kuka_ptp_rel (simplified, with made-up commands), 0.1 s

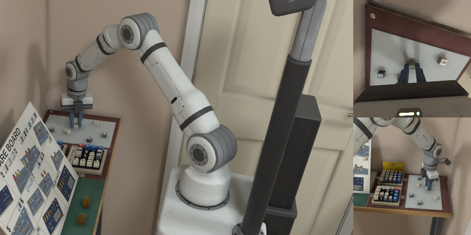R joints 35 49 87 0 43 28, 559 -353 16, 0 0 -100, -89 -45 0, 17. Torso joints 535. Base. Camera 120 1109 977, 4 -86 -51, -98 -12 13

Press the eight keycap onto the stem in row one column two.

PTP_REL {A1 0.02, A2 -0.50, A3 0.07, A4 0.00, A5 0.41, A6 -0.02}
GRIP(0.0)
